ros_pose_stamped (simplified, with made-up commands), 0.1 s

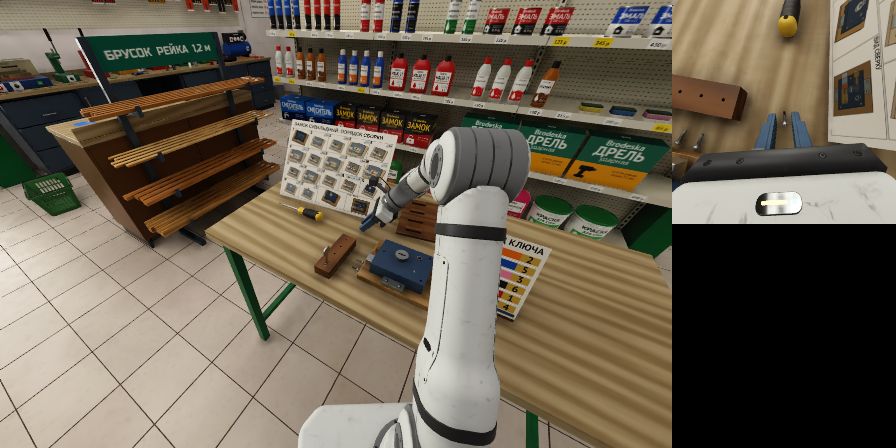R 644 35 31, 18 55 -81, 95 -31 0, 21. Base. Camera 9 148 563, 77 -2 -64, -3 -100 0
pose: {position: {x: 0.6439, y: 0.0345, z: 0.0309}, orientation: {x: -0.770, y: -0.561, z: -0.248, w: 0.178}}
gripper: {position: 0.0208}
base: {forward: 0.0000, left: 0.0000, turn_left: 0.000}

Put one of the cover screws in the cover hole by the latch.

pose: {position: {x: 0.6439, y: 0.0344, z: 0.0175}, orientation: {x: -0.770, y: -0.555, z: -0.256, w: 0.184}}
